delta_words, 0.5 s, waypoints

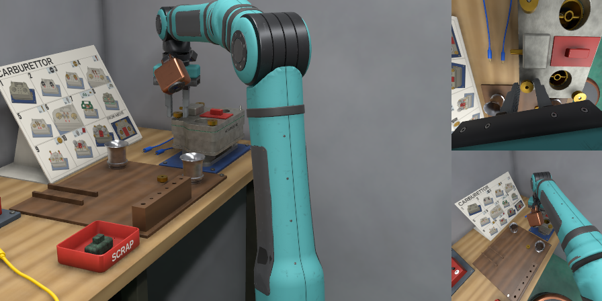R -123 415 1658, 0 100 0, 99 0 -17, 30. Camera 539, 0 30 95, 100 0 0

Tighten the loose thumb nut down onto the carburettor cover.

R right 0 cw 28 close 27
